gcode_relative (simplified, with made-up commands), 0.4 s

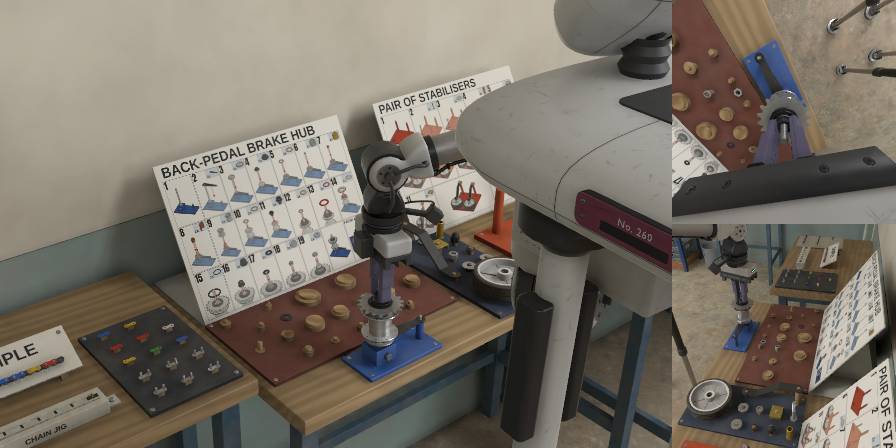R 606 9 134, 0 0 -100, -99 15 0, 16. Camera -443 791 948, 74 -49 -47, -55 -84 1

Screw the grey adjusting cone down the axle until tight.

G91 G1 X0.1 Y0.0 Z0.0 A-0.1 B0.0 C0.9 S31.3
